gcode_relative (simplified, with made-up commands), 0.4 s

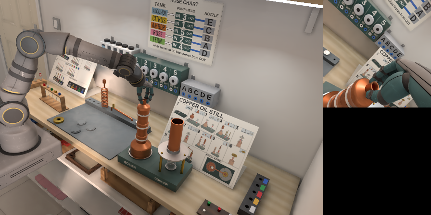R 459 -295 1091, 1 1 -100, 98 -17 1, 13, tips 13 26 105, 20 51 106, 5 51 105. Base. Camera -276 -867 1590, 73 48 -49, 59 -81 9

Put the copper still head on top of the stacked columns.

G91 G1 X-0.3 Y0.1 Z-0.9 A0.0 B0.0 C0.0 S20.8
M100 (thumb) -2.0 -18.3 4.2
M100 (index) 2.0 12.7 3.1
M100 (middle) 0.0 8.2 2.3
